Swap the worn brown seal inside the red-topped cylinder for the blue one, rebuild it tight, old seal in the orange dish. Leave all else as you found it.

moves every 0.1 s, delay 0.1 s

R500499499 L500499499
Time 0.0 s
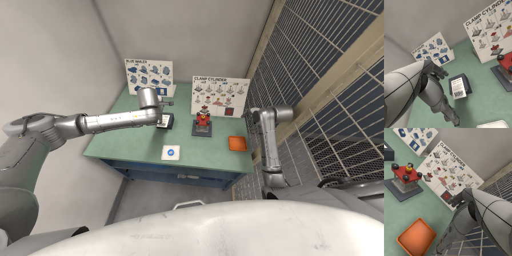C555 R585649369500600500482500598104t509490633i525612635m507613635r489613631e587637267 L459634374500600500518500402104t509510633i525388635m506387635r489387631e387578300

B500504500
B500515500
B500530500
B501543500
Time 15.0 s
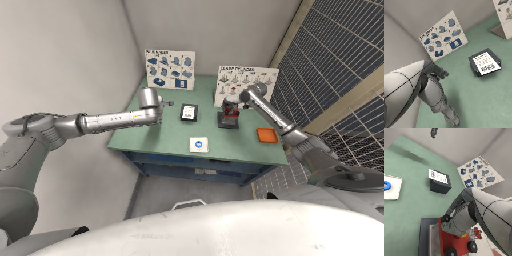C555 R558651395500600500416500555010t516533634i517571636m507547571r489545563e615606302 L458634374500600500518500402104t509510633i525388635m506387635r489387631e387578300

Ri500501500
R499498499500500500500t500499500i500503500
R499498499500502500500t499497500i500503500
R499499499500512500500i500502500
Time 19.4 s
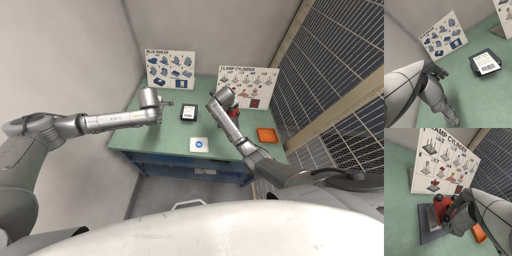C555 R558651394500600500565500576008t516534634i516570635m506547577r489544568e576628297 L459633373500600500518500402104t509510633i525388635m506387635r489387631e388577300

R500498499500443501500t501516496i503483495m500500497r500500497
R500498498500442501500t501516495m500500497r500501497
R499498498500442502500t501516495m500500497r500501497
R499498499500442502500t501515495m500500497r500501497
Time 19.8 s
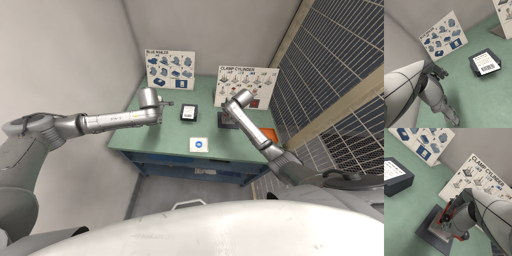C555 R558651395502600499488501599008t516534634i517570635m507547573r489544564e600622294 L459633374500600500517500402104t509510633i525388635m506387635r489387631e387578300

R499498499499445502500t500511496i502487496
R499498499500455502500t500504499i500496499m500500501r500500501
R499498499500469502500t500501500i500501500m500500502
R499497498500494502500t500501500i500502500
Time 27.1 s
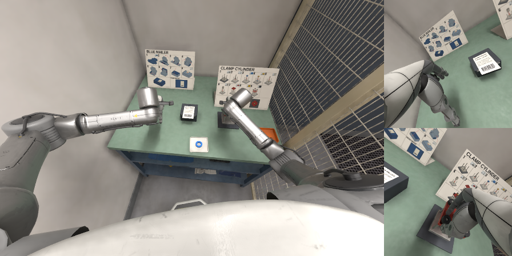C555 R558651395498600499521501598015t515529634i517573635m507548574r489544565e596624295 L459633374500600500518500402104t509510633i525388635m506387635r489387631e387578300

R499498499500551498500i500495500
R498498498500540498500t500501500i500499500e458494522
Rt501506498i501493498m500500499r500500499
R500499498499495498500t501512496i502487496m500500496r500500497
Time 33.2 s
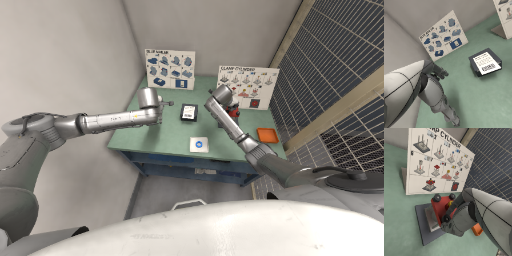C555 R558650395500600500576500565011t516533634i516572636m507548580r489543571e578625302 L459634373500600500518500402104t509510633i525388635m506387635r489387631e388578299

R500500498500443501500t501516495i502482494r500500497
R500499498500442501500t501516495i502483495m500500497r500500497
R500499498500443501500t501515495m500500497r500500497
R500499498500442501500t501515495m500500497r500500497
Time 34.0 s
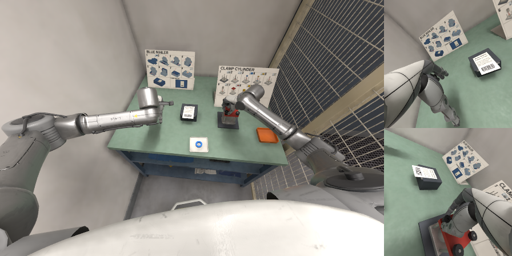C555 R558651395502600500427501568009t516533634i516569635m507548572r489544564e620600303 L458633374500600500518500402104t509510633i525388635m506387635r489387631e387578300

R500499500500494502500t500500499i500501500
R499499500500517501500i500501500
R499499499500537500500t500500499i500501500
R498498498500550500500t500499500i500503500e477539481
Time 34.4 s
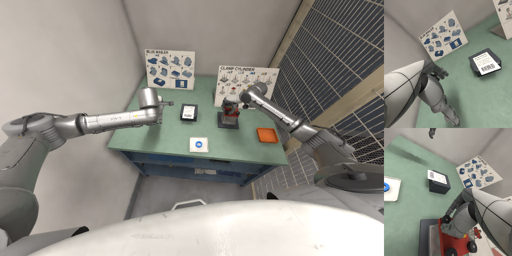C555 R558651395500600500423500564012t515531633i516570635m507548574r489544565e621600303 L459634374500600500518500402104t509510633i525388635m506387635r489387631e387578300

R498498498501556500500
R498499499501558499500
R498499500501558499500t500498501m500500502r500499503
R499499500501557499500t500499501i500498500m499499507r500500506
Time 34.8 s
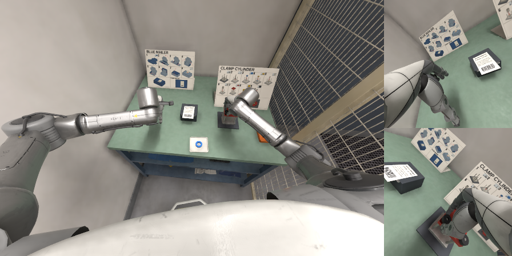C555 R558650395499600499490501600014t515530633i516573635m507548574r489544565e608616296 L458633374500600500518500402104t509510633i525388635m506387635r489387631e387578300

R499499500500557498500t501503501i500495500
R499499499499555498500t501505500i500495500r500500503e439506524
R498499498499546498500t501503500i500497500
R498499498500532497500t500504498i500494498m500500499
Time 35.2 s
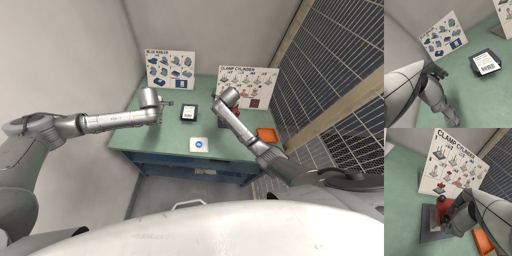C555 R558650395498600500566501575011t515531634i517571636m506547580r489544571e584624300 L459633374500600500518500402104t509510633i525388635m506387635r489387631e388578300

R499499498500507498500t501510497i502488496m500500497r500500497
R500499498499483499500t501515495i502482494m500500496
R500498498499462499500t501514496r500500497e539498488
R500498498500449500500t501514496m500500497r500500497
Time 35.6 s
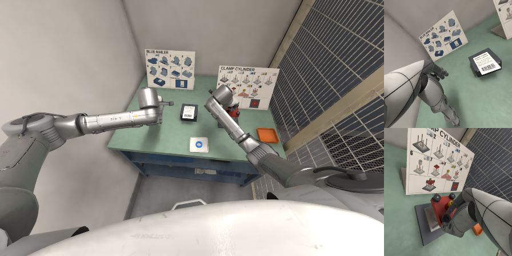C555 R558651394500600500577500564008t516534633i516570635m506547577r490543569e579624302 L459634373500600500518500402104t509510633i525388635m506387635r489387631e388578299

R500498498500444500500t501514496i503483495m500500497r500500497
R499498498500443501500t501514496m500500497r500500497e559478490
R499498498500442501500t501514496m500500497r500501497
R499498498500442502500t501514496m500500497r500501497
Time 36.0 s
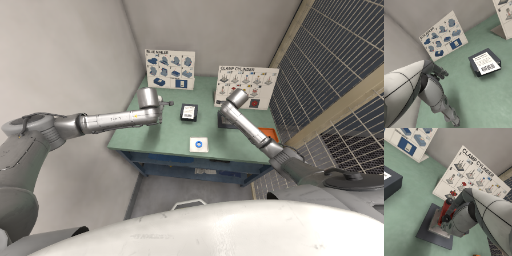C555 R558651395501600499510501600008t516534633i516570635m507547574r490543565e602619297 L459633374500600500518500402104t509510633i525388635m506387635r489387631e387578300

R499499499500442502500t501514496m500500497r500501497
R499499499500445502500t501511497i502487496
R499498499499454502500t500504499i500496499m500500501r500500501
R499498499499469502500t500501500i500501500m500500502
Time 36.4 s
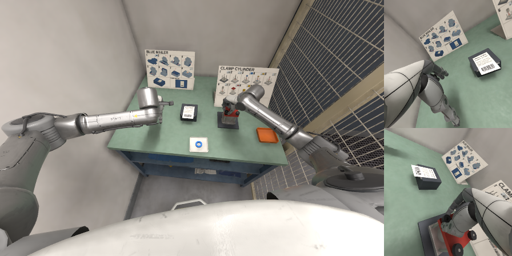C555 R558651395502600500433501574009t516533634i517569635m507547570r489545562e620602302 L458633374500600500518500402104t509510633i525388635m506387635r489387631e387578300

R499498499500493502500t500500499i500502500
R499498499500517501500t500501499
R499499498500537500500t500501499i500502500e489529483
R498499498500550500500t500499500i500502500
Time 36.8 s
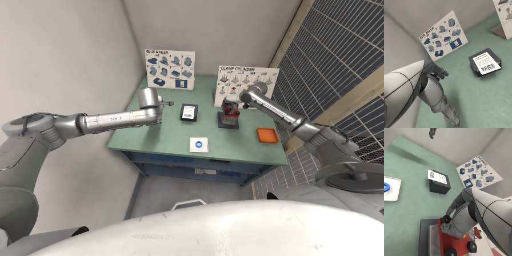C555 R558650395500600500423501564012t515531633i516571635m507547572r489544563e622597303 L459633374500600500518500402104t509510633i525388635m506387635r489387631e387578300

R498498499501556500500
R498498500501558499500
R498499500501558499500t500498500m500500502r500499502
R498499500501558498500t500499501i500499500m500500508r500499508
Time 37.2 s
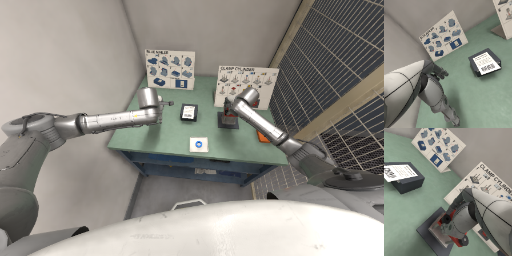C555 R558650395499600499490501599013t515530633i516573635m507547572r489544563e610614297 L458633374500600500518500402104t509510633i525388635m506387635r489387631e387578300

R499499500500557498500t500502501i500496500
R499499499500555498500
R498499498500546498500t501505500i500496500e449501523
R498499498499532498500t500503499
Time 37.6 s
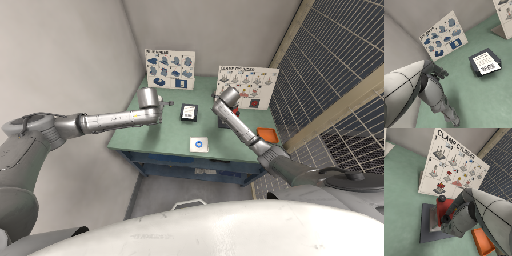C555 R558650395498600500566501575012t515531634i517571635m507547580r489543571e585624301 L459633374500600500518500402104t509510633i525388635m506387635r489387631e388578300

R499499499499507498500t500508498i501491498m500500498r500500498
R500499498499482498500t501513496i502484495m500500496r500500497
R501499498500462499500t501514495i503482494r500500497
R501499498500449500500t501515495i503482494m500500497r500500497e553492483
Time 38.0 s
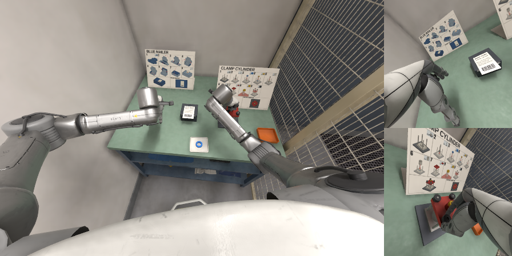C555 R558650395500600500576500565009t516534634i516571636m507547578r489544569e581623303 L459633373500600500518500402104t509510633i525388635m506387635r489387631e388577299

R500498498500444500500t501515496m500500497r500500497
R500498498500443501500t501516496i502483495m500500497r500500497
R500499498500442501500t501515496m500500497r500500497
R500499498500442501500t501516495m500500497r500501497
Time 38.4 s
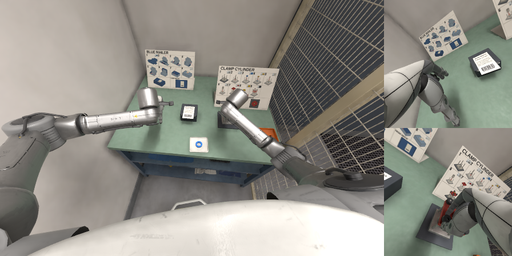C555 R558651395501600500510500600008t516534634i517570635m507547573r489544565e603619297 L459634374500600500517500402104t509510633i525388635m506387635r489387631e387578300

R500499499499443502500t501516495m500500497r500501497
R500499499499444502500t501512497i502488497r500500499
R500498500500454502500t500504499i500496499m500500501r500499501
R500498500500467502500t500501500i500501500m500500502
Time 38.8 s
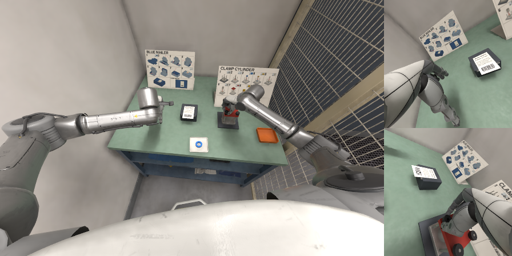C555 R558651395502600499433502574008t516534634i517569635m507547570r489544562e620601302 L458634374500600500518500402104t509510633i525388635m506387635r489387631e387578300

R500498500500482502500t500501500i500502500
Rt500500499
Rt500500499i500502500
Rt500498499i500503500
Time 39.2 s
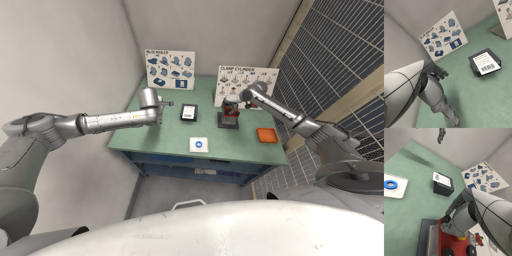C555 R558651395500600500413500550012t515531634i517571635m507547572r489543563e622594306 L459634374500600500518500402104t509510633i525388635m506387635r489387631e387578300

Ri500502500
Rt500499500
R499498499500506500500
R499498499500516500500
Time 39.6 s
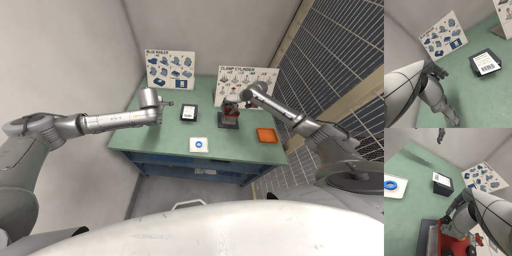C555 R558651395500600500414500550015t515529634i517573635m507547572r489543563e622594306 L459634374500600500518500402104t509510633i525388635m506387635r489387631e387578300

R499499498500530499500t500501500
R499500498500544499500e487534481
R498499498501553500500t500499500m500500503r500500503
R498499498501556500500m500500506r500500506
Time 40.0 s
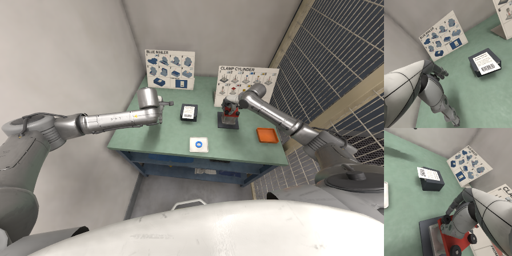C555 R558650395500600499441501580014t515529634i517573635m507547572r489543563e621601301 L458633374500600500518500402104t509510633i525388635m506387635r489387631e387578300

R498499499501556499500i499501500m500500506r500500506
R498499500501557498500t500499500m500499503r500500504
R499499500500556498500t500502500i499498500m500500503r500500503
R499499499500556498500t501503500i500496500
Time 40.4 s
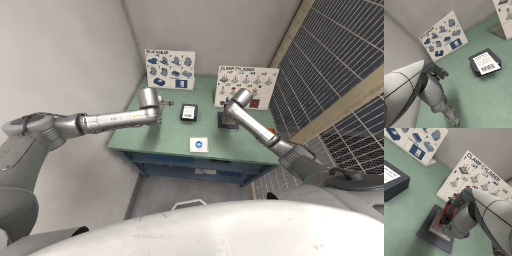C555 R558650395498600500518501598016t515528634i516574635m507547578r489543570e603618298 L459633374500600500518500402104t509510633i525388635m506387635r489387631e387578300

R498499498500550498500i500496500e445506522
R498499498500539498500t500503500i500495500
Ri501500500
R499500498499495498500t500502501i500501500
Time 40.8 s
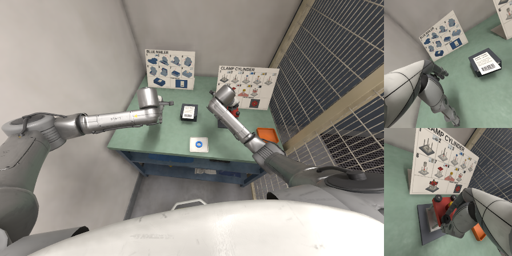C555 R558650395498600501578501563011t515531634i516571636m507547580r489543572e582623303 L459634374500600500518500402104t509510633i525388635m506387635r489387631e388578300

R500499498499472499500t499499500i500497499
R501499498500456500500t500505499i501489498m500500499r500500498
R500499498500447500500t501511497i502483496m500500496r500500497e556487484
R500499498500444500500t501515495i503481494r500500497
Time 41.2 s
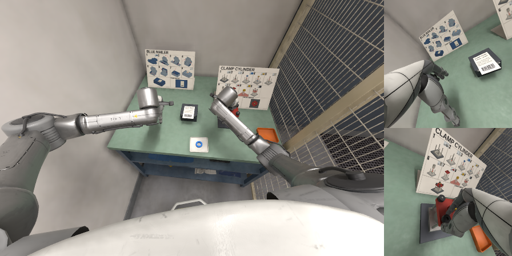C555 R558650395500600500555500584010t516532634i516571636m507547580r489543571e591622300 L459633373500600500518500402104t509510633i525388635m506387635r489387631e388578300

R500499498500443501500t501515495m500500496r500500497
R499499498500444502500t501516495m500500497r500500497
R499499498500444502500t501516495i503483495m500500497r500500497
R500499498499444502500t501516495m500500497r500500497
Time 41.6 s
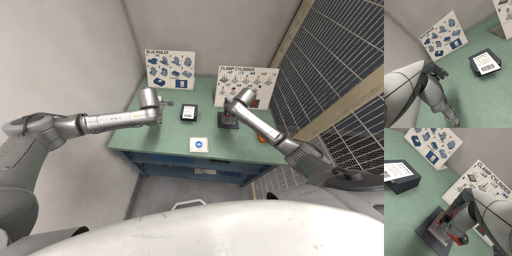C555 R558650395502600500476501597009t516533634i516569635m507547575r490543567e613611298 L459634374500600500518500402104t509510633i525388635m506387635r489387631e387578300

R501498499499450502500t501508498i501492498m500500499r500500499
R500498499500461502500t500499500i499500500m500500502r500500502
R500498499500481502500i500501500
R500498500500506501500i500501500
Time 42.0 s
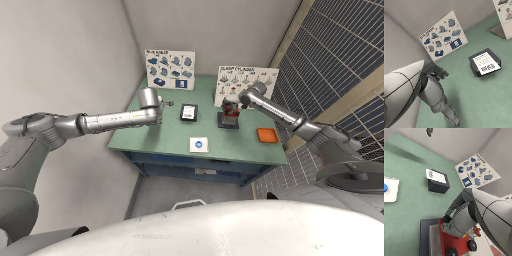C555 R558650395501600500419501558010t515532634i516569635m507547573r490543565e623594306 L458634374500600500518500402104t509510633i525388635m506387635r489387631e387578300

R499499499500528501500t500500499i500501500
R498499498500544501500t500499500i500501500
R499498499500553500500t500498500i500502500e474545483
R499499499501556499500t500499500
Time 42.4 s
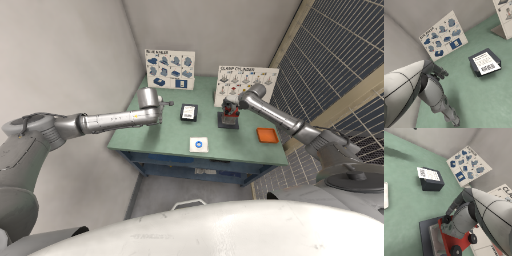C555 R558650395500600499441501581012t515531633i517571635m507547575r489543567e622600301 L458634374500600500518500402104t509510633i525388635m506387635r489387631e387578300

R498499500501556499500
R498499500501556499500i500500499
R499499499500556498500t500501501i499497500m499500505r500500505
R499499499500556498500t500502501i499496500e439515520
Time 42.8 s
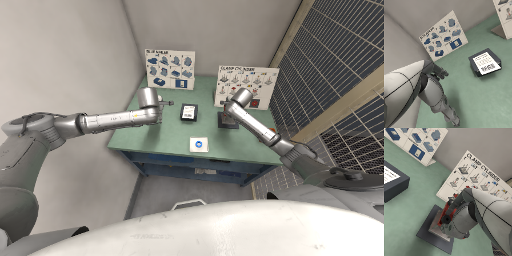C555 R558650395498600500518501598014t515530633i517573635m507547575r489543567e605617298 L459633374500600500518500402104t509510633i525388635m506387635r489387631e387577300

R498498499500550498500t500503500i500496500r500500503
R498499498500539498500t500501500i500499500
Rt500506498i501493498r500500499
R499499498499495498500t501512497i502486496m500500497r500500497
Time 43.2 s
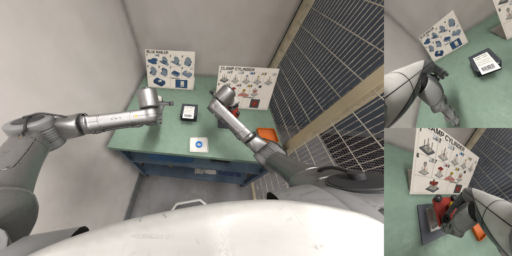C555 R558650395498600501578501563011t515532634i516572636m507547579r489543571e583622304 L459634374500600500518500402104t509510633i525388635m506387635r489387631e388578300

R500499498499472499500t501515495i503482494r500500497
R501499498500455500500t501513496m500500497r500500497e548492487
R500498498500447500500t501513496i503482495m500500497r500500497
R500498498500444500500t501514496i502483495m500500497r500500497
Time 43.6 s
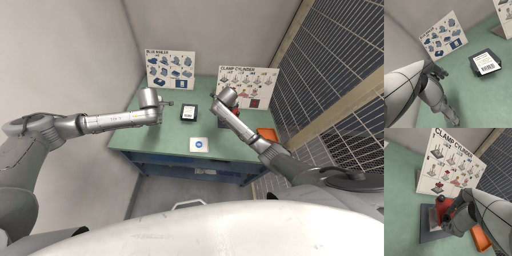C555 R558650395500600500554500584008t516534633i517570635m507547577r490543568e593621301 L459633373500600500518500402104t509510633i525388635m506387635r489387631e387578300

R499499498500444501500t501514496m500500497r500500497e554470493
R499498498500443502500t501514496m500500497r500501497
R499498498499443502500t501515496m500500497r500501497
R499498498499444502500t501514496m500500497r500501497
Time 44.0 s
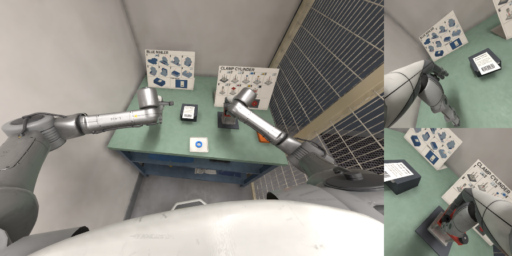C555 R558650395502600500476501597008t516534633i516570635m507547573r490544564e615609299 L458633374500600500518500402104t509510633i525388635m506387635r489387631e387578300

R499498499500451502500t501515495i503484495m500500497
R499498499500461502500t501515495m500501498r500501499
R499498499500475502500t501516495m500501498r499502499
Rt501516495m500501499
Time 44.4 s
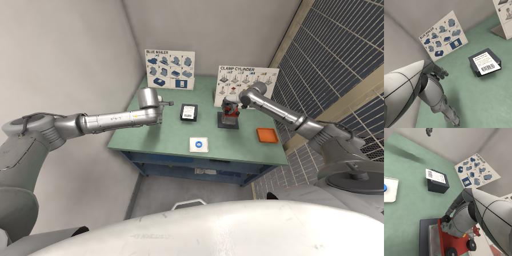C555 R558650395501600500416501555009t516533634i517569635m507548569r489545561e624590307 L458634374500600500518500402104t509510633i525388635m506387635r489387631e387578300

R499498498499497501500t502516495
Rt502516495
R499498499500500500500t502516495
Rt502516495
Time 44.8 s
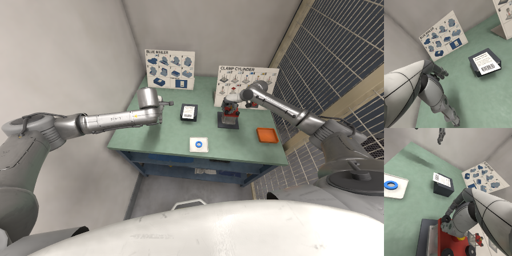C555 R558650395500600500413500550009t516533634i517569635m507549568r489547560e624590308 L458633374500600500518500402104t509510633i525388635m506387635r489387631e387578300

R498497499t502516495
R498492499t502516495
R498486498t502516496i502486496
R497484495500501500500t502516495
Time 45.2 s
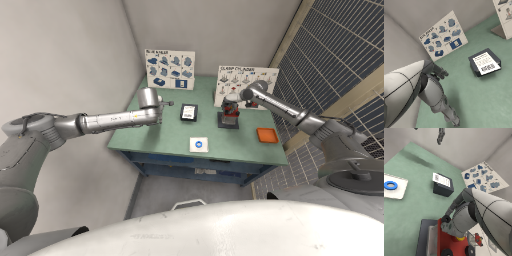C555 R558649395500600500413500550009t516533634i517569635m507549568r489547560e624589308 L458633374500600500518500402104t509510633i525388635m506387635r489387631e387578300

R495488490500503500500
R491493481500507500500
R486497472500511500500
R484503468500515500500
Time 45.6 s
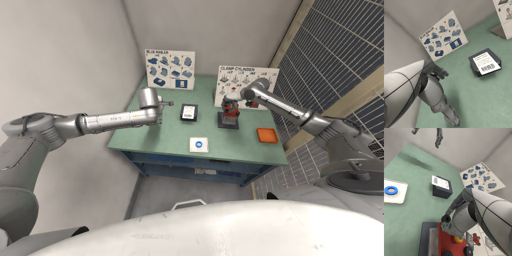C555 R556644391500600500416500554009t516534633i517570635m507549568r489547560e627589305 L459634374500600500518500402104t509510633i525388635m506387635r489387631e387578300

R484508469500517500500e497528477
R484511472500519500500
R486513475500520500500
R488515478500520500500
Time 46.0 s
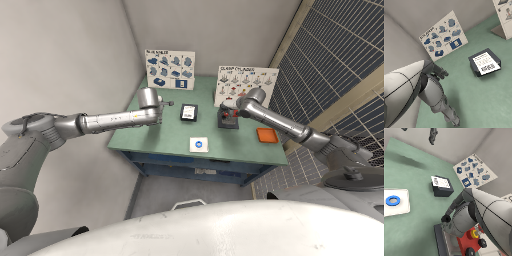C555 R550647379500600500432500573009t516534633i517570635m507549568r489547560e627599296 L458633374500600500518500402104t509510633i525388635m506387635r489387631e387578300

R490518480500519500500
R491520482500519499500
R491522484500519499500
R492525486501519499500
